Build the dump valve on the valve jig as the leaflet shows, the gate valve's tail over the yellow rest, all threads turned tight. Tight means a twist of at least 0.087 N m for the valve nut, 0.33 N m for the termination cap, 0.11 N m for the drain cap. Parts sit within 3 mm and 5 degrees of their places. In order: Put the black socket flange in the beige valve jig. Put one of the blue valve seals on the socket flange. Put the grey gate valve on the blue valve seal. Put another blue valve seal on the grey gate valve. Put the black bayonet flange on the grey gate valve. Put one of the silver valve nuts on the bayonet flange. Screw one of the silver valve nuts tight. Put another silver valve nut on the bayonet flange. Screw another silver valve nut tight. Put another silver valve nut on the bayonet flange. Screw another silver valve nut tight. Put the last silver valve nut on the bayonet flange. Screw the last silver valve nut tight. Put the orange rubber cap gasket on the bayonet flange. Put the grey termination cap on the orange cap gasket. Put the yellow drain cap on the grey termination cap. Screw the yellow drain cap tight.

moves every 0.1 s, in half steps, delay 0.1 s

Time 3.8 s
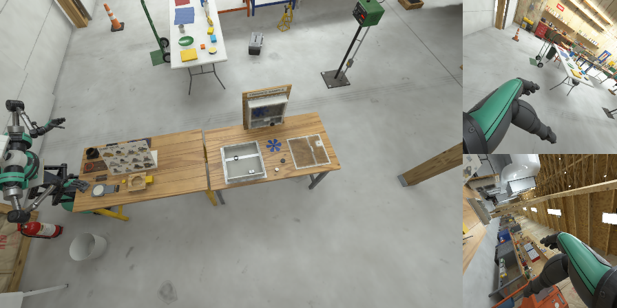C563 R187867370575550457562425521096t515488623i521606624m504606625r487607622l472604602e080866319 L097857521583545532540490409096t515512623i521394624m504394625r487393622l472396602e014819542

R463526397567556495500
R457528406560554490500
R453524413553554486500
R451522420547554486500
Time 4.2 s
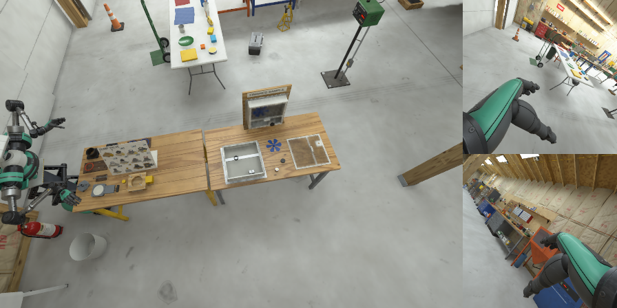C563 R179874348561569461556427459096t515488623i521606624m504606625r487607622l472604602e075862316 L097858521583545532540490409096t515512623i521394624m504394625r487393622l472396602e014819542

R449518427541552485500
R451516434533548485500
R452514444527544485500e486502494 Le500500500
R455514452523540486500e487506495
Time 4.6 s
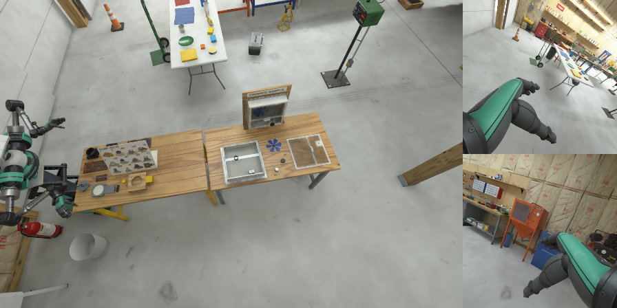C563 R167879330554574461522443421096t515488623i521606624m504606625r487607622l472604602e069860314 L097857521583545532540490409096t515512623i521394624m504394625r487393622l472396602e014819542

R459510459520536486500e490502496
R464512465514532489500e492500494
R470506474512526492500e496500496
R476506481509520495500e494502497
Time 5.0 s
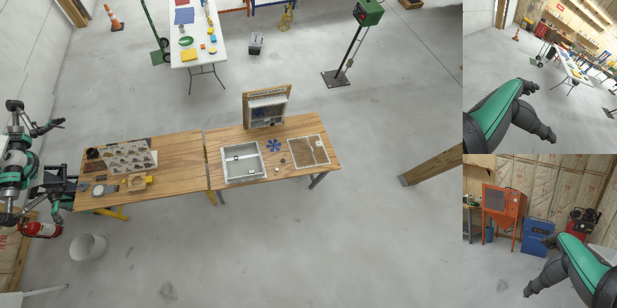C563 R160881323552575459499452412096t515488623i521606624m504606625r487607622l472604602e067860313 L097857521583545532540490409096t515512623i521394624m504394625r487393622l472396602e014819542

R482502487504514496500e496500498
R490502493503508497500e499500499
Re499502499
hold
